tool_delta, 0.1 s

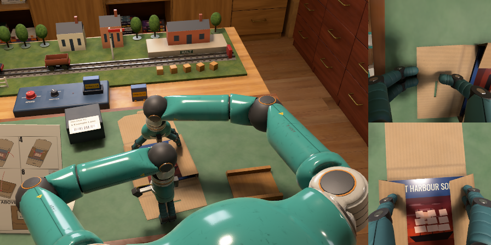R -93 888 930, -6 94 35, 96 -4 27, 126, tips 0 -75 145, 12 74 147, -12 74 146. L -63 914 696, -4 99 10, -29 -11 95, 36, tips 0 25 130, 12 -28 134, -12 -28 133. Base. Camera 920, 0 65 76, 100 0 0

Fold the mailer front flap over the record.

R498501505499499499500t500504501i500500500m500498502 L500506488494500500485t500499500i500506498m500506498 B500500500
